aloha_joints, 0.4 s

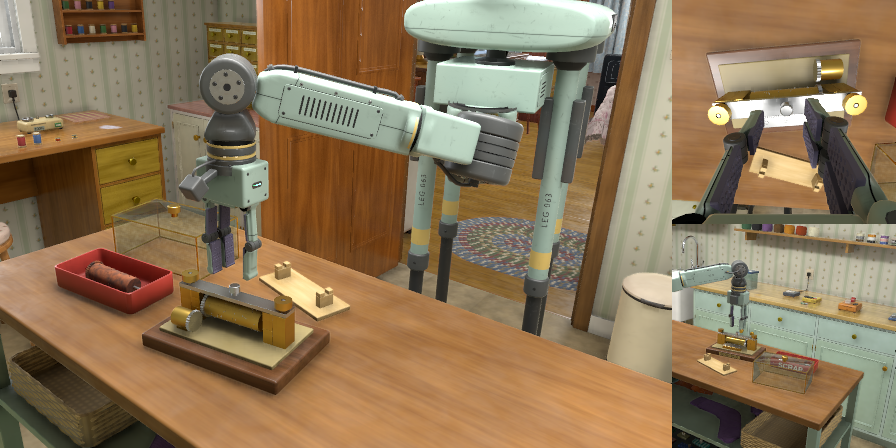R joints -19 105 80 75 -102 -103 128, 776 -200 977, 1 0 -100, -11 -99 0, 41. Torso joints 615. Base. Camera 1394 254 1331, -84 -41 -36, -44 90 2
[-0.335, 1.830, 1.390, 1.314, -1.775, -1.800, 2.230, 0.34, 0.615, 0.000, 0.000, 0.000]

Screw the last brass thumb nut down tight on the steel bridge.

[-0.500, 1.843, 1.393, 1.395, -1.813, -1.786, 1.913, 0.34, 0.614, 0.000, 0.000, 0.000]
